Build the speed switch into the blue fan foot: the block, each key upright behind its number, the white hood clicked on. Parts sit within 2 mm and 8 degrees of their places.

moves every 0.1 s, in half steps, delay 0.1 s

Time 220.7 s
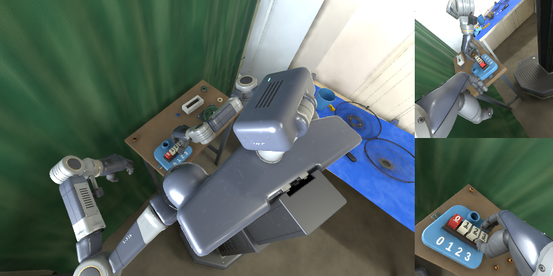C558 R486719375497600500422498563018t515529624i524562625m507562625r490543556l478542551e559664419 L433703327501600500426500433040t515480624i523426625m506425626r490460566l479461560e445664246

R504498500t500497500i500503500m500503500
R503492501t500496500i500504500m500504500
R501466502501500497500t500488500i500513500m500513500r500498504l501498503
R503444510500500496500t500481501i500520500m500520500r500499504l500499503e501468509
R510448541499502498500t500482501i499520500m500520500r500498507l500499504e533468520
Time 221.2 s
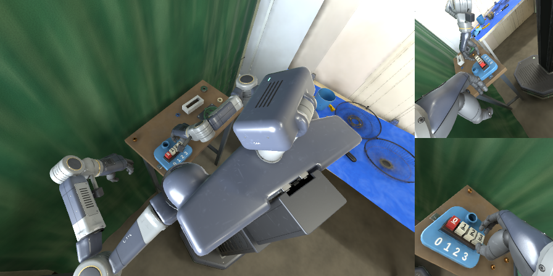C558 R486713376499600500422499563042t515518624i525575626m507575625r490542558l478541553e559660419 L433703327501600500426500433040t515480624i523426625m506425626r490460566l479461560e445663246

R517466578499504498500t500488500r500500504l500499502e564474527
R522482598l501498504e582484526
R523494604500504500500r500500502e584488521
R522500603t500499500r500500502l501499503
R522500603500504500500r500500502
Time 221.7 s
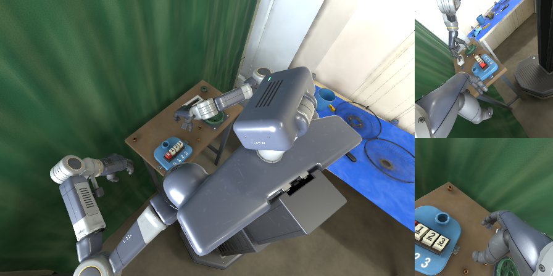C558 R491708402500600500424500565066t515506624i523588626m507587625r490541564l479539558e579656425 L433703328501600500426500433040t515480624i523426625m506425626r490460566l479461560e445664246

R522498603501504502500r500500502l500500502
R522498603501504502500e558492501
R522498603500504500500r500499501e546490499
R522500603500506500500e540498498
R520506599e530504496
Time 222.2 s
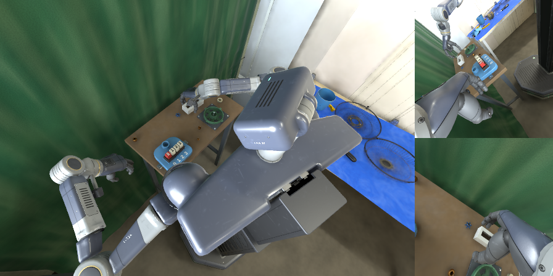C558 R496708427500600500427501568067t515506624i523588626m507587625r490541566l479539560e592654426 L433703327501600500426500433040t515480624i523426625m506425626r490460566l479461560e445663245

R519514593501504502500e521504497
R517534573
R513554550
R508558526
R505550509502502499500
